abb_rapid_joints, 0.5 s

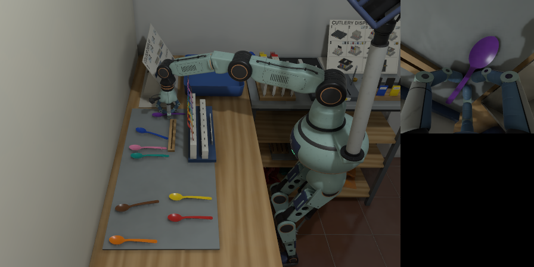R joints 16 73 30 4 72 65, 669 -184 858, 0 5 -100, 14 -99 -5, 19, tips 0 -18 132, 15 8 133, -16 9 133. Torso joints 303. Base. Camera 531 1266 1973, -1 -76 -65, -100 0 2
MoveAbsJ [15.9,73.2,30.3,4.3,71.9,64.9], vmax, fine, tool0;
g_MoveTo 19.5;
Set_thumb [0.0,-18.0,132.5];
Set_index [15.0,8.2,132.7];
Set_middle [-15.6,9.2,132.6];
Set_torso [302.8];
Set_base [0.0,0.0,0.0];

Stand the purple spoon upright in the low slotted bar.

MoveAbsJ [15.9,73.4,30.0,4.4,72.0,64.9], vmax, fine, tool0;
g_MoveTo 10.2;
Set_thumb [0.0,-15.2,132.6];
Set_index [9.9,5.5,132.7];
Set_middle [-10.5,5.7,132.6];
Set_base [0.0,0.2,0.0];
